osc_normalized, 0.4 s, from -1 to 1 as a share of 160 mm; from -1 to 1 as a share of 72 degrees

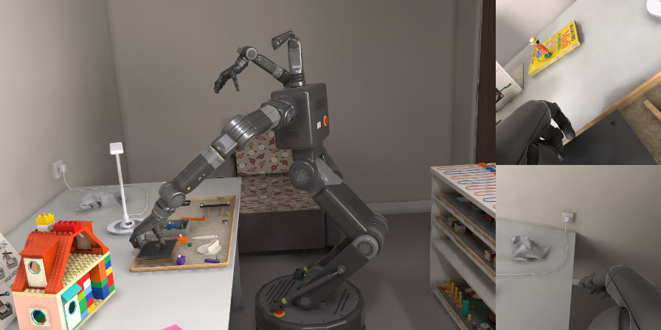R 460 -225 478, -5 41 -91, 99 12 0, 96, tips 15 -12 123, 21 106 124, 4 106 125, -13 107 122, -28 104 102. L 316 751 39, 0 0 -100, -92 -39 0, 26, tips 16 -19 107, 16 -75 108, 7 -44 66, -10 -41 58, -21 -40 53. Base. Camera -648 1992 696, 41 -88 -24, -91 -40 -7

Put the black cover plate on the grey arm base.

[0.000, 0.000, 0.000, 0.000, 0.000, 0.000, -1.00, 0.000, 0.000, 0.000, 0.000, 0.000, 0.000, 0.000, 0.000, 0.000, 0.000, 0.000, 0.000, 0.000, 0.000, 0.000, -0.001, -0.003, 0.020, 0.000, 0.000, -0.007, 0.78, 0.000, 0.000, 0.000, 0.000, 0.000, 0.000, 0.000, -0.007, -0.016, -0.005, -0.009, -0.012, -0.002, -0.005, -0.007, 0.000, 0.000, 0.000]
